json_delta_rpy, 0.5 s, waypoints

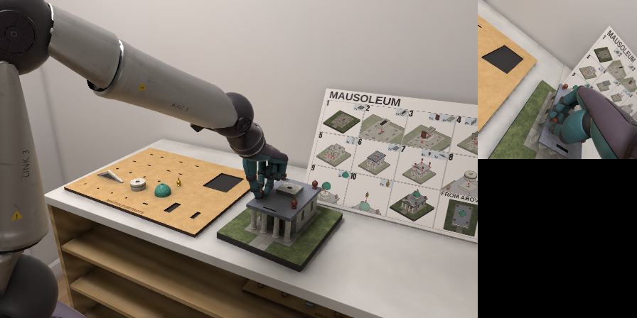R 528 -137 99, 4 -3 -100, 100 -7 4, 5, tips 15 36 124, 24 56 125, 6 57 125, -10 43 56, -22 42 51. Base. Camera -121 -458 486, 79 46 -40, 50 -86 0

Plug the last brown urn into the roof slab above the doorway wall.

{"arm": {"position": {"x": -0.1, "y": 0.1, "z": -0.6}, "grip": 0.25, "thumb": {"thumb_x": -0.1, "thumb_y": -8.6, "thumb_z": 0.2}, "index": {"index_x": 0.0, "index_y": 10.9, "index_z": 0.0}, "middle": {"middle_x": 0.0, "middle_y": 9.7, "middle_z": 0.3}, "ring": {"ring_x": 0.0, "ring_y": 0.0, "ring_z": 4.0}, "little": {"little_x": 1.0, "little_y": -3.0, "little_z": 3.0}}, "base": {"forward": 0.0, "left": 0.1, "turn_left": 0.0}}
